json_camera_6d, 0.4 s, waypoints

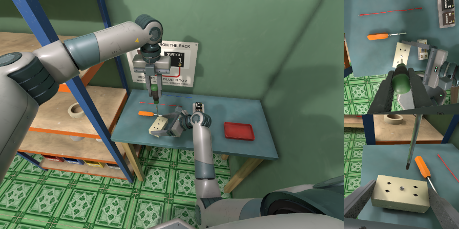R -69 54 841, -74 11 67, 43 -68 59, 109. L -72 -90 675, 0 65 76, 100 7 -6, 29. Base. Head -17 49. Camera 724, 0 -65 -76
{"right": {"position": [-0.069, 0.054, 0.841], "rotation": [-0.519, -0.721, -0.459, 0.431, -0.684, 0.588], "gripper": 0.109}, "left": {"position": [-0.072, -0.090, 0.675], "rotation": [0.091, -0.757, 0.647, 0.996, 0.069, -0.059], "gripper": 0.029}, "base": [0.000, 0.000, 0.000], "head": [-0.298, 0.860]}

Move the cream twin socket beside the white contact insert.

{"right": {"position": [-0.068, 0.066, 0.854], "rotation": [-0.517, -0.722, -0.459, 0.433, -0.684, 0.587], "gripper": 0.099}, "left": {"position": [-0.071, -0.052, 0.717], "rotation": [0.091, -0.757, 0.647, 0.996, 0.068, -0.060], "gripper": 0.019}, "base": [0.000, 0.000, 0.000], "head": [-0.298, 0.859]}
